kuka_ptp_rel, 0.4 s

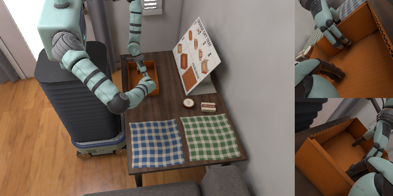R joints 49 57 -81 101 -98 38 121, 367 -151 20, 0 -1 -100, 3 100 -1, 23, tips 13 23 104, 18 58 105, 4 58 105. L joints 92 18 -133 98 -3 -31 131, 372 -14 14, 1 -1 -100, -47 88 -1, 74, tips 13 4 105, 18 -83 105, 3 -82 105. Torso joints 297. Base. Camera 290 -987 1063, 7 60 -79, 99 -13 -1

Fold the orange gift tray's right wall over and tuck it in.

R: PTP_REL {A1 -0.20, A2 0.20, A3 0.08, A4 -0.06, A5 0.32, A6 -0.02, A7 -0.52}
R: GRIP(6.2)
R: SET_thumb({thumb_x 0.9, thumb_y 5.0, thumb_z -2.2})
R: SET_index({index_x -0.1, index_y -5.1, index_z -1.7})
R: SET_middle({middle_x 0.0, middle_y -2.3, middle_z -0.9})
L: GRIP(74.2)
